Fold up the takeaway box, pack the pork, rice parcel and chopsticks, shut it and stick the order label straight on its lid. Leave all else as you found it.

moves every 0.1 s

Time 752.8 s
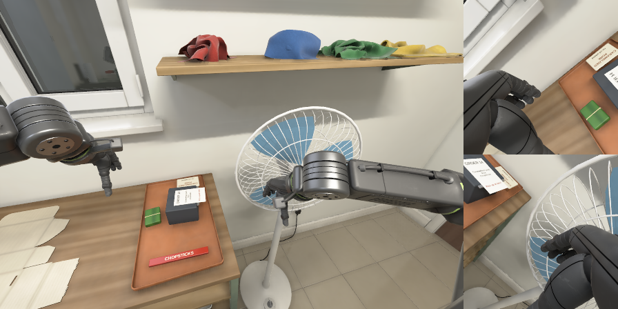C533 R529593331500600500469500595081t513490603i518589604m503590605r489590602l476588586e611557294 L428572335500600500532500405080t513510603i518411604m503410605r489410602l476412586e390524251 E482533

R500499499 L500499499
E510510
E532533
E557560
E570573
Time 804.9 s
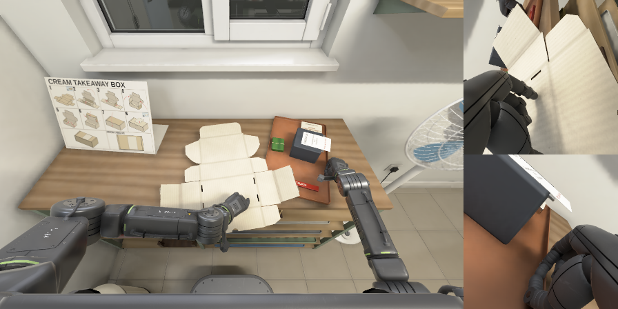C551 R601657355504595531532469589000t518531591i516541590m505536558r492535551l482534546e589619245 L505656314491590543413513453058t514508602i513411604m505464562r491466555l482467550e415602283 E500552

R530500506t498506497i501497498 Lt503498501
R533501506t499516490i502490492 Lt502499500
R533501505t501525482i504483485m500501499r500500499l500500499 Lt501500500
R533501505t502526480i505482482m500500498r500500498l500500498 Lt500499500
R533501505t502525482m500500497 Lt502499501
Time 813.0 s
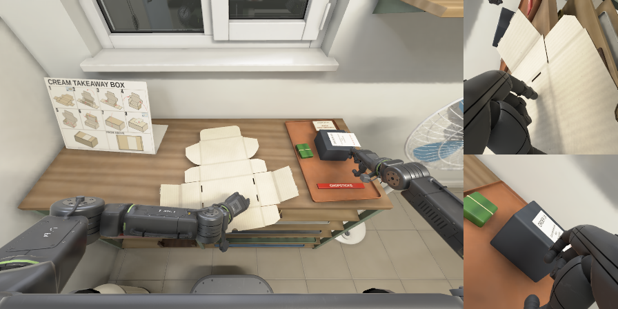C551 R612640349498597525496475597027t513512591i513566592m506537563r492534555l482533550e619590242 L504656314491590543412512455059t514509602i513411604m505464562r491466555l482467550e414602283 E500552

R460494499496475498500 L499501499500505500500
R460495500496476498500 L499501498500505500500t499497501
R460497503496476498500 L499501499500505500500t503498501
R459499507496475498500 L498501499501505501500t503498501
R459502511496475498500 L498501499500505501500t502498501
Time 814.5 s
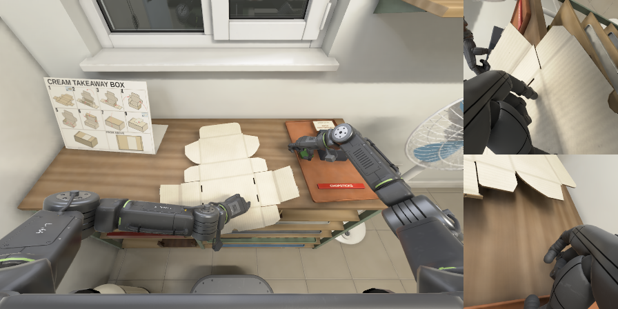C552 R569648366494600504417493555027t513512591i513566592m506537563r492534555l482533550e598596280 L505656313494590544406510467058t516508602i513411604m505464562r491466555l482467550e412599285 E500552

Lt496499500
Lt501499500
Lt501499501
hold
hold
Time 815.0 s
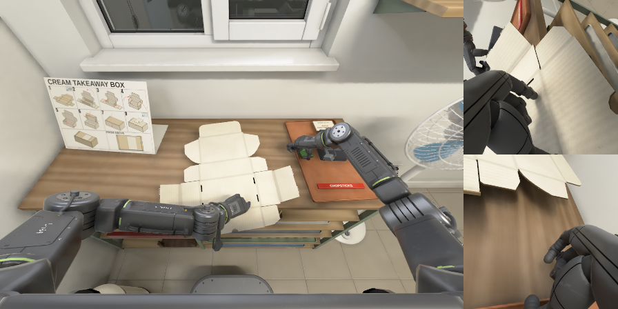C552 R568648366494600503416493555027t513512591i513566592m506537563r492534555l482533550e597596281 L505656313494590544406510467058t516508603i513411604m505464562r491466555l482467550e412599285 E500552

Rt502507504i505493504 L499500500
Rt502520501 Lt499499500
Rt503530498i504498504 Lt500499500
Rt504533492i502516502 Lt499499500
Rt505531488i501517502 Lt500499500
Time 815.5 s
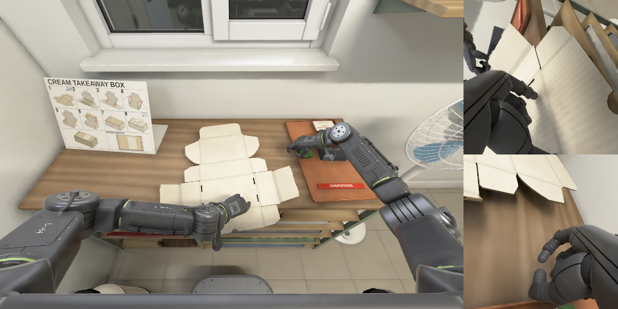C552 R568648366494600504417493555000t516545589i518570597m506537563r492534555l482533550e597596281 L505656313494590544406510467058t515508602i513411604m505464562r491466555l482467550e412599285 E500552

Rt505526485i501517501 Lt499499500
Rt504518486i501517498 Lt497498500
Rt503513487i501517496m500499500
Rt502509492i502517495 Lt502499501
Rt501505497i502515494 Lt502499501
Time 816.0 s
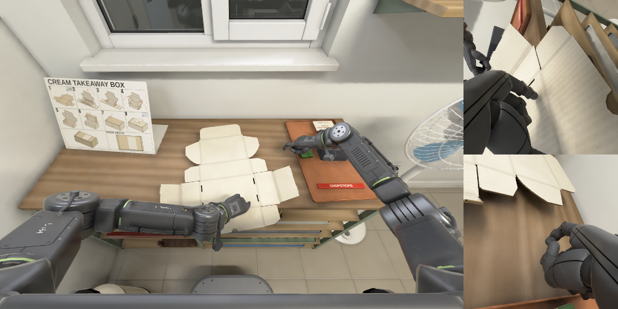C552 R568648366494600504417493555000t522569573i520597594m505537563r492534555l482533550e597596281 L505656313494590544406510467058t515508602i513411604m505464562r491466555l482467550e412599285 E500552

Ri501512495
Ri501509496 Lt501499500
R499499499i500506497 Lt500499500
Ri501505498 Lt498498500
Ri500505498 Lt501499500
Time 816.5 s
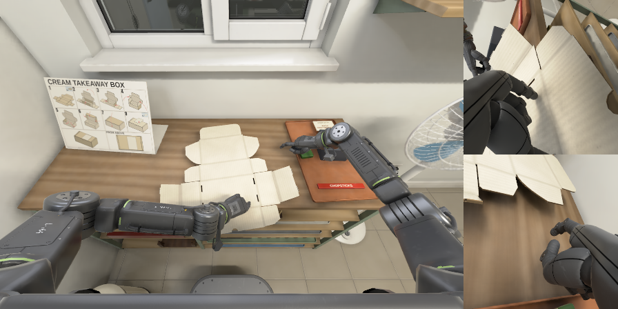C552 R568648366494600504417493555000t522570573i522610588m506537562r492534555l482533550e597596281 L505656313494590544406510467058t514508602i513411604m505464562r491466555l482467550e412599285 E500552

Ri500504498
Ri500504497
Ri501504497 Lt500498501
Lt498498501
Ri500503498 Lt502499501
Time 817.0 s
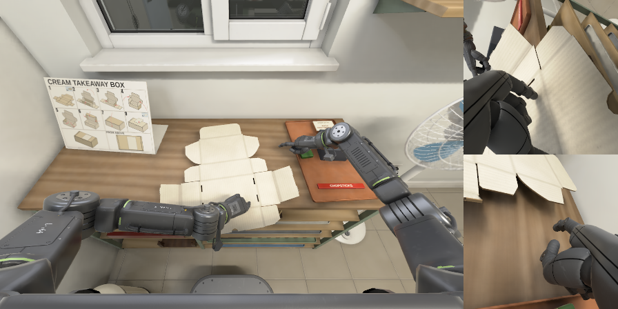C552 R568648366494600504417493555000t522570573i523617584m506537562r492534555l482533550e597596281 L505656313494590544406510467058t514508603i513411604m505464562r491466555l482467550e412599285 E500552

Ri500503498 Lt501499500
R500499498i500503498 L499501500 B500499502
R501499495500501500500 L499501499500501500500t498498500 B501497505
R504499491500502500500i500501499 L499501497500503500500t501499500e499496503 B503494509
R506500488500503500500 L500501496500504500500e498496503 B504491513
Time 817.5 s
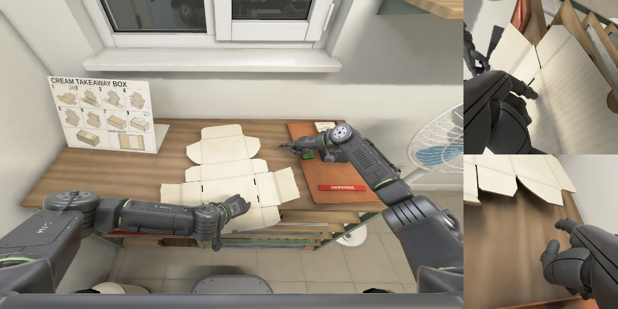C551 R569647365495600504417493556000t522570573i523620582m506537562r492534555l482533550e598596279 L505656312495590544406510469058t515508602i513411604m505464562r491466555l482467550e413598286 E500552

R508500485500504500500 L500501495500504499500e497496502 B504489517
R508500482500505500500 L499501494500505499500t499499501 B504487519
R509499480500505500500 L498500493501505499500t501498501 B505486520
R509499479500505501500 L498500493501506499500t497497501 B505487521
R508500479500505501500 L498501493500506500500t501498500 B505487520
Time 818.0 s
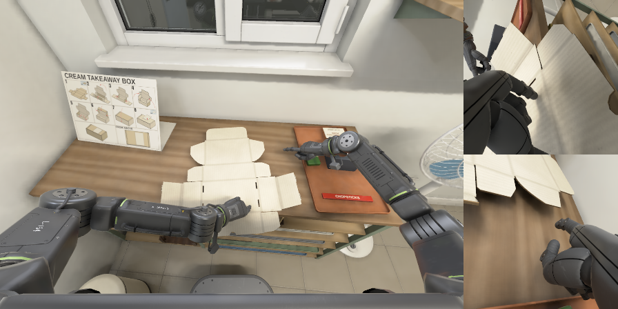C552 R572647358495600504421493561000t522570573i523620581m506537562r492534555l482533550e603596271 L504656310498590544404510475059t515509602i513411604m505464562r491466555l482467550e411597286 E500552

R506499480500505500500 L498501494500505500500t500498501 B505488518
R505499482500505500500 L498501494500505499500t500498501 B504490516
R504499486 L499501495500504499500t498497501 B503492513
R502499489500503500500 B502494509
R501499493 Lt501498500
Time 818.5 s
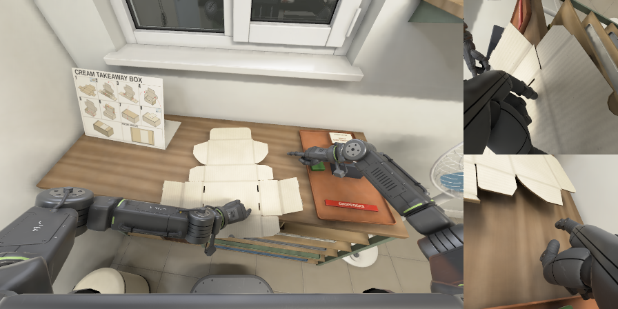C552 R574648352495600505425493565000t522570573i523620581m506537562r492534555l482533550e608596265 L504656308500590544403510480059t514509602i513411604m505464562r491466555l482467550e410596286 E500552

hold
L498500500t501498501
Lt499497501
Lt502498501
L499501500
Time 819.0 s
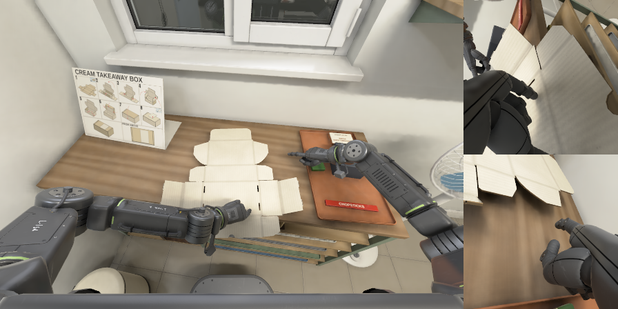C552 R575648352495600505425493566000t522570573i523620581m506537562r492534555l482533550e609596264 L504656308500590544402510480058t514508603i513411604m505464562r491466555l482467550e410596286 E500552

Lt501499500
R499499499 Lt498498500
Lt502499500
hold
Lt502499501
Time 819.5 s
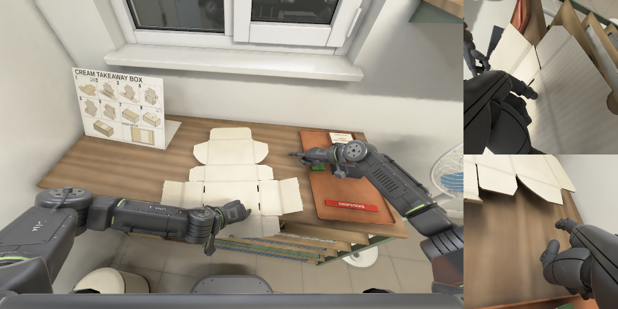C552 R575647352495600505425493566000t522570573i523620581m505537562r492534555l482533550e609595264 L504656308500590544402510480058t514508602i513411604m505464562r491466555l482467550e410596286 E500552

Lt501498500
Lt498498500
Lt499498500
L499499499500500500500t503498501
Lt503498501
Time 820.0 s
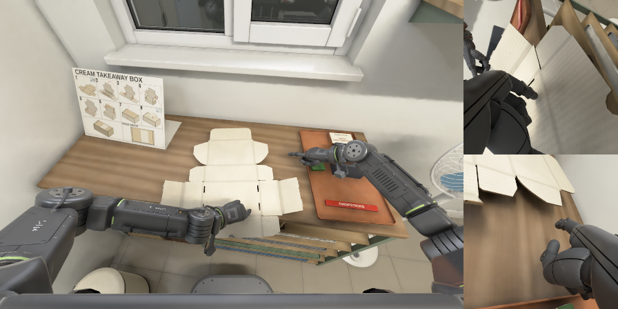C552 R575647352495600505425493566000t522570573i523620581m506537562r492534555l482533550e609595264 L504656307500590544402510480058t514508602i513411604m505464562r491466555l482467550e410596286 E500552

Lt502499501
hold
Lt501499500
L499501500t499499500
Lt502499500
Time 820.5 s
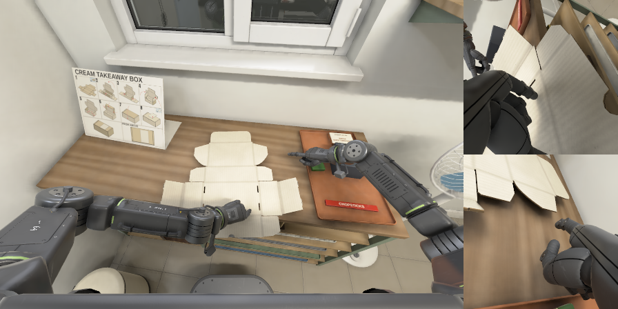C552 R575647352495600505425493566000t522570573i523620581m506537562r492534555l482533550e609595264 L504655307500590544402509480058t513508602i513411604m505464562r491466555l482467550e410595286 E500552

Lt502499500
Lt501499500
Lt499499500
Lt503499501
Lt502499501
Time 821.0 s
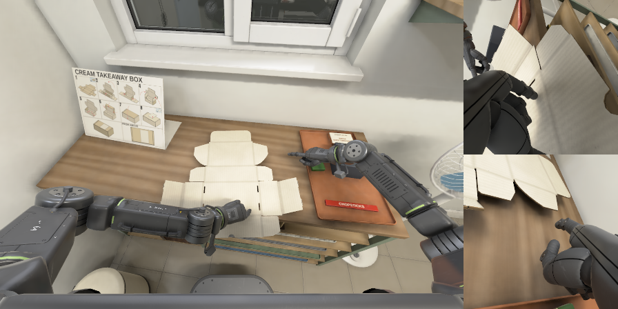C552 R575647352495600505425493566000t522570573i523620581m506537562r492534555l482533550e609595264 L504655307500590544402509480058t514508603i513411604m505464562r491466555l482467550e410596286 E500552

hold
hold
Lt498499500
Lt502499500
Lt501499500
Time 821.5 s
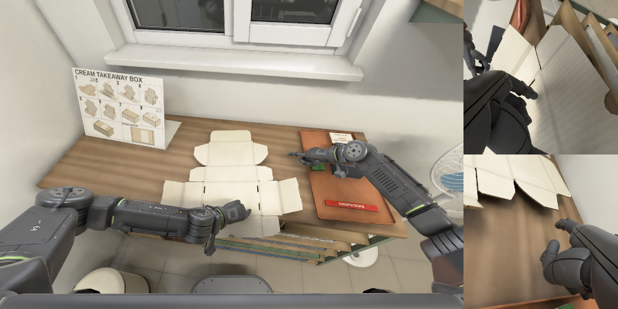C552 R575647352495600505425493566000t522570573i523620581m506537562r492534555l482533550e609595264 L504655307500590544402509480058t514508603i513411604m505464562r491466555l482467550e410596286 E500552

Lt499499500
Lt503499500
hold
Lt502499500
hold
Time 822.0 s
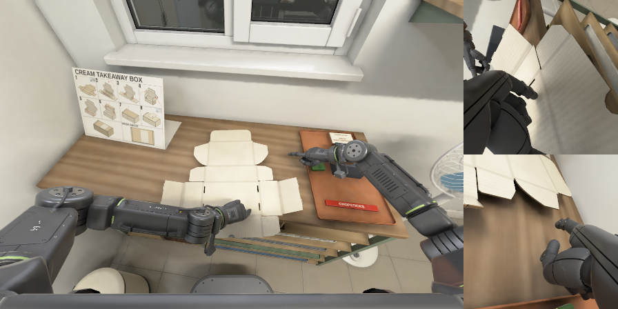C552 R575647352495600505425493566000t522570573i523620581m506537562r492534555l482533550e609595264 L504655307500590544402509480058t514508602i513411604m505464562r491466555l482467550e410595286 E500552

Lt501499501
Lt499498501
Lt503499501
Lt502499500
R497501502500499500500 Lt501499500
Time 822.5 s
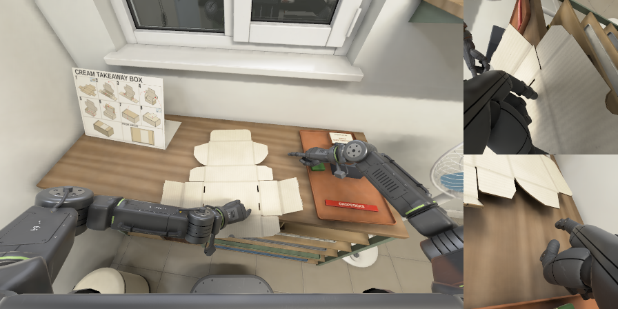C552 R575648352495600505425493566000t522570573i523620581m506537562r492534555l482533550e609595264 L504655307500590544402509480058t514508603i513411604m505464562r491466555l482467550e410595286 E500552

R490507510500495500500 Lt503499500
R483514519501491501500 Lt502499500
R478520526501488501500 Lt502499500
R474522528501487501500 Lt501499500
R471521525501489501500 Lt499498500
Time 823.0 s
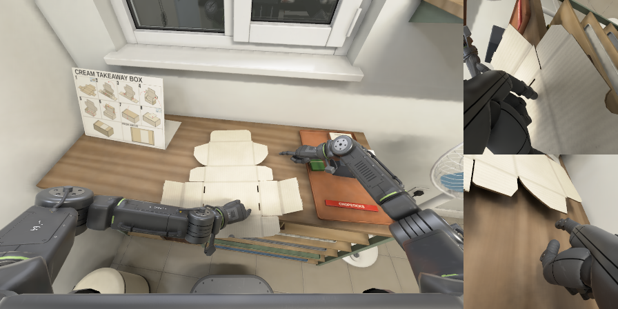C552 R568654360493600504417492555000t522570573i523620581m506537562r492534555l482533550e600599273 L504655307500590544402509480058t514508602i513411604m505464562r491466555l482467550e410595286 E500552

R470518519501490501500 Lt502499501
R468515513502492501500
R467512508502494500500 Lt502499501
R465507505501494500500 Lt500499500
R463503503501494500500 Lt503499500
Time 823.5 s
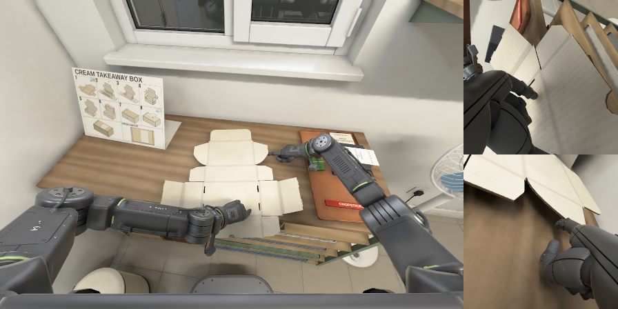C552 R555660365491599505412490546000t522570573i522620581m505537562r492534555l482533550e589601282 L504655307500590544402509480058t514508603i513411604m505464562r491466555l482467550e410596286 E500552

R462500502501494500500 Lt502499500
R461498502501493500500 L500499500501501500500t500499500
R461497502500493500500 L499494503505503501500t501499500
R464496502500493500500 L498490506510505503500t497499500
R474497500 L496491510515507505500t498501501
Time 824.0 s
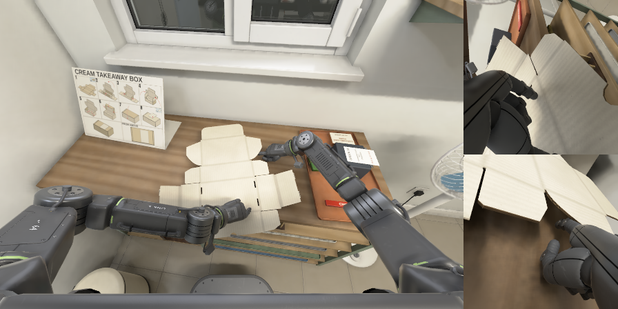C552 R541659366491599504408490538000t522570573i522620581m506537562r492534555l482533550e581602286 L504654309500587549402509484057t514507603i513411604m505464562r491466555l482467550e410595286 E500552

L495494512518509507500t497503501
L495498514520510508500t498503500
L495501513519510508500t501502500
L496509510515508506500t500501500
L497514506510506504500
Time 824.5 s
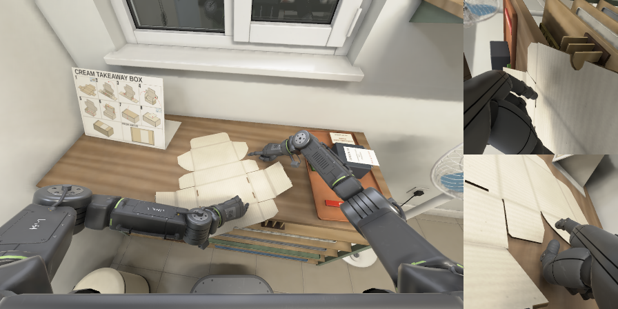C552 R538659366491599504408490537000t522570573i522620581m506537562r492534555l482533550e580602287 L502654314499573568400501498060t513510603i513411604m505464562r491466555l482467550e409594286 E500552

L498513503
hold
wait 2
Lt502500500
hold
R500498500t497486511i494482513 L500497500t502497501i501508502
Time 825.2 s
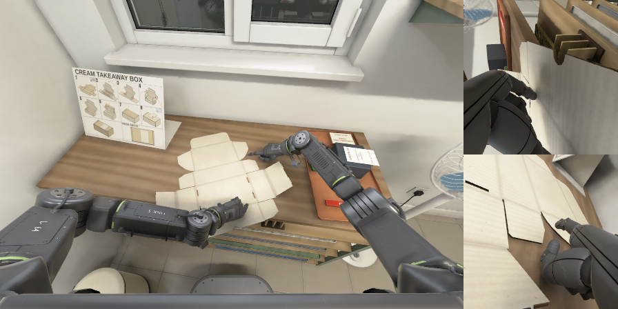C552 R538659366491599504408490537000t522570573i522620581m506537562r492534555l482533550e580602287 L502656315500571571400500500061t511511603i512411603m505464562r491466555l482467550e410596286 E500552

R500494500t493455519i491452513 L500485500t502492501i501514495e498490507
R500489499t492447515i493450507 L497472502499498499500t502489498i501516490e494483510
R500485499t496461507i497469499 L489466507495495497500t500487492i500512487
R499483498t496478500i499489496 L480469513491491494500t500487487i501508492
R499482498t497490500 L474476518488488492500t500489489i500504496
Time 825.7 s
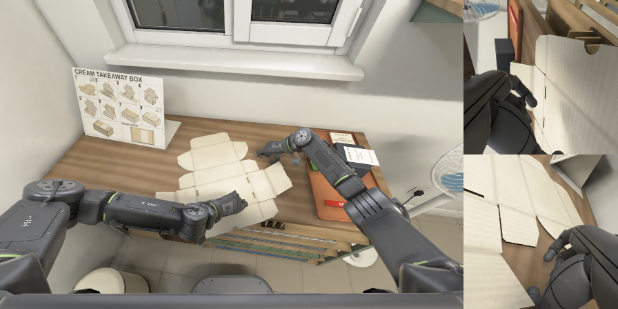C552 R538655366491599504408490537023t515518591i513568593m506537562r492534555l482533550e582601287 L499648317499574568400503495034t513494597i513431592m505464562r491466555l482467550e406590287 E500552

R498483498t498495500 L470482522486486491500t500493498i501505498
R496484499500499500500t498498500 L468487523485485491500t501484497i503517494m500500498r500500498l500500498
R494486499500498501500t500499500 L468488523485484491500t500499498i500500501m500499500r501500500l500499500
R491489498500497501500 L467489523485484490500t500493496i500503500m500500499r500500499l500500499
R489491497500497501500 L467489524486484490500t499507499i498491502m500500501r500500501l500500501
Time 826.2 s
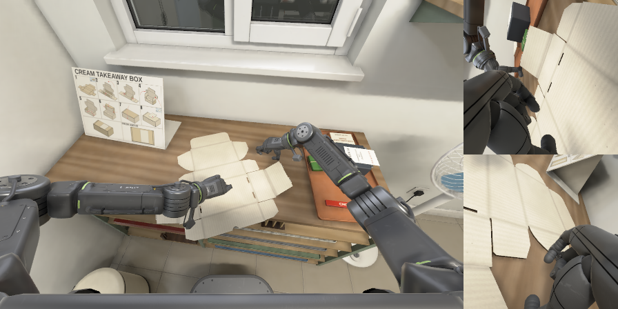C552 R537650366490599504407489535027t513512591i513567591m506537562r492534555l482533550e583600287 L487642325497586551404512474019t513483590i514439591m505463562r492467555l482467549e397581284 E500552

R487493497500497501500 L467489524486484490500t500505500i499495501
R487494497500496501500 L467489524486485491500
R487495497501496501500 L467490523485485491500
R487496497501496501500 L466489524485485491500e488475497
R487496497501496501500 L467489523485484490500e490473499
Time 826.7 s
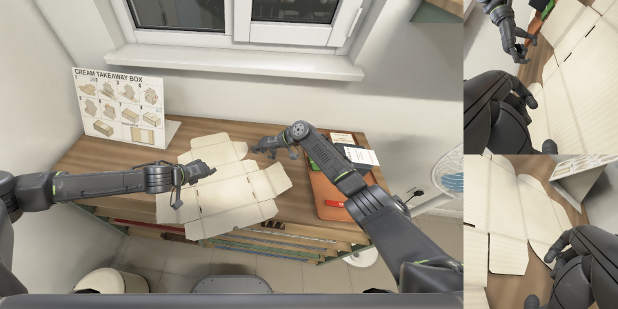C552 R532647365489599504406488531027t513512591i513567591m506537562r492534555l482533550e582600288 L474639334500595532414516452026t513488591i513434592m505464562r492467555l482467550e390573281 E500552

R487496497500496501500 L466490523485484490500e491474499
R487496497500496501500 L465493523485484490500
R487497497500497501500 L463498521486485491500
R488500497500497501500 L462510515489488493500
R489504497500497501500 L462523508492492495500
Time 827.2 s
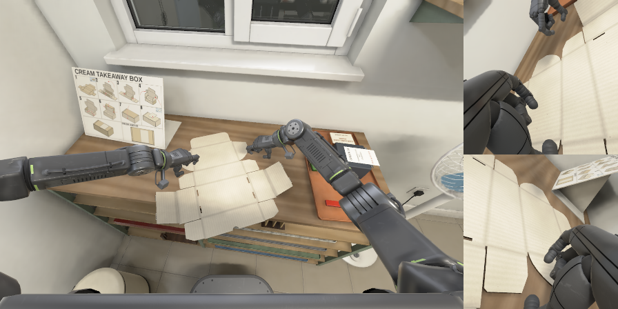C552 R527646364487599504404487526027t513512591i513567591m506537562r492534555l482533550e579600289 L460638343508599513428515432026t513488591i513434592m505464562r492467555l482467550e387564280 E500552

R492507497 L466534500
R495509497 L470536496498497499500
R498507498 L480527495
hold
hold
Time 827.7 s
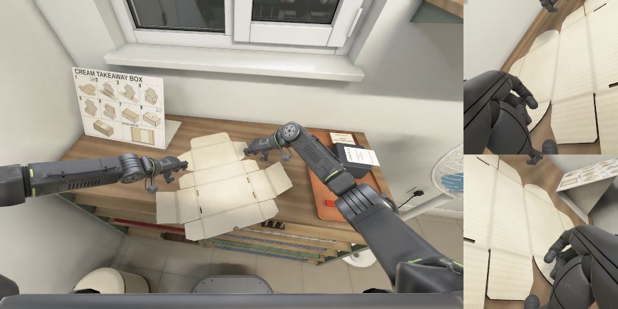C552 R524649363487599503404486524027t513512591i513567591m506537562r492534555l482533550e577601289 L450649342510599510431514429026t513488591i513434592m505464562r492467555l482467550e386566278 E500552

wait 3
L501500498
hold
R501499499
hold
hold
R501508498 L501508499
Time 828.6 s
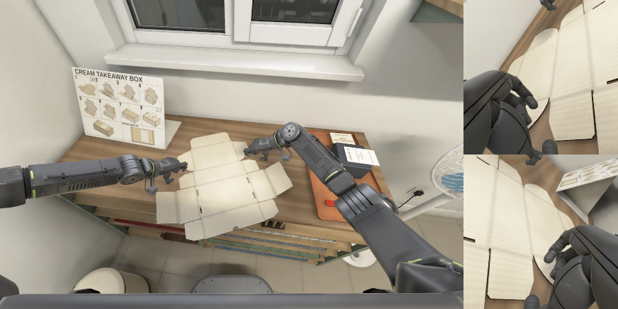C552 R524649364487599503404486524027t513512591i513567591m506537562r492534555l482533550e577601289 L449650342510599510431514429026t513488591i513434592m505464562r492467555l482467550e386567278 E500552

R501517498 L501516498
R500524497 L502523498
R500525497 L502525498
R500519498 L502519498
hold
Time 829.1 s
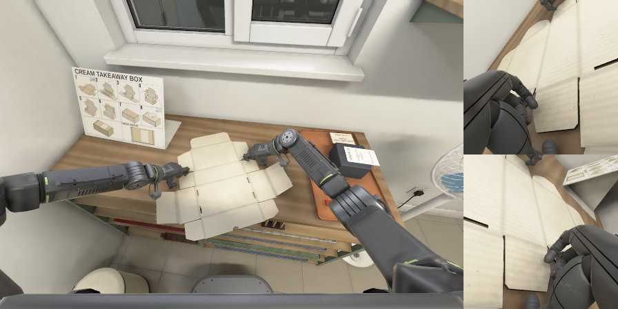C552 R524658363486599503404486524027t513512591i513567591m506537562r492534555l482533550e574603289 L450658342510599510431514429026t513488591i513434592m505464562r492467555l482467550e388572279 E500552

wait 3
Rt501500500
R500501499
R499501498 L502500500
R497501498 L504500501
R493501497 L508500502
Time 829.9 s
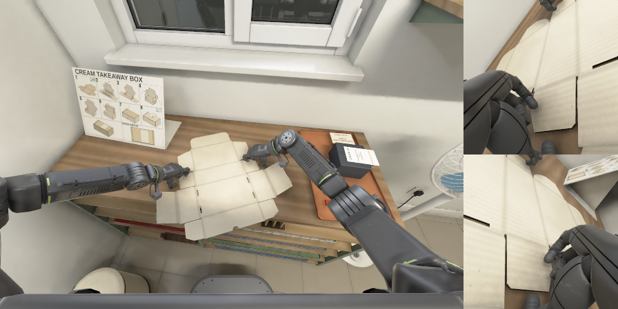C552 R524658363487599503404487524027t513513590i513567591m506537562r492534555l482533550e573603290 L450658342509599510431514429026t513488590i513434592m505464562r492467555l482467550e388573279 E500552

R490501496t501499500e499500500 L510500502
R491501496e499500500 L509500502
Re500499500
hold
R498501498t503501500
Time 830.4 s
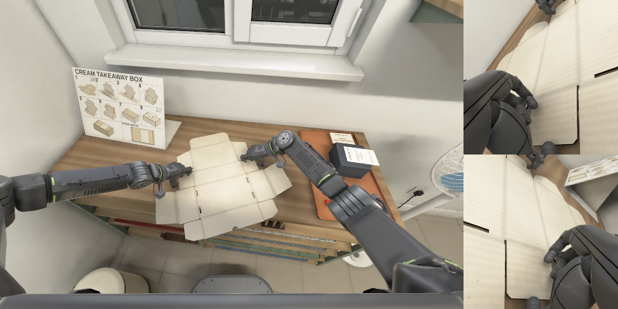C552 R522658363487599503404487524028t511511590i513567591m506537562r492534555l482533550e573603290 L452658343509599510431513429027t512489591i513434592m505464562r492467555l482467550e389574280 E500552

Lt502499500
Rt504501500
R500501498500501500500t504502500 L503501500500501500500
R506501493499504498500t505502500 L507501502498504501500
R513501487499508496500 L512501505497507503500t503498500
R519501482499510496500 L517501508497510503500
